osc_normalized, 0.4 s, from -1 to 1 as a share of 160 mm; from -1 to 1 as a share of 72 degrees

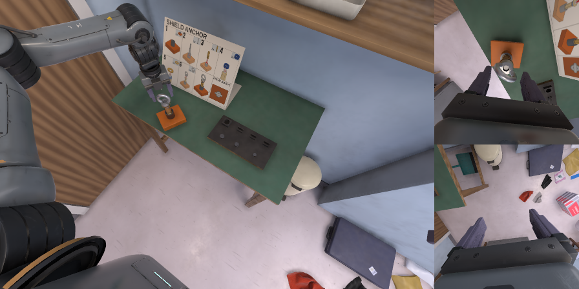R 448 -437 333, 1 1 -100, 1 -100 -1, 94. L 495 490 187, -1 0 -100, 83 -56 -1, 64. Base. Head 33 66. Camera 210 32 770, 34 22 -91, 55 -84 0

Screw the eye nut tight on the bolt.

[0.000, 0.000, 0.000, 0.000, 0.000, 0.000, -1.00, -0.004, 0.001, 0.001, -0.001, -0.002, 0.655, 0.77, 0.000, 0.000, 0.000, 0.000, 0.000]
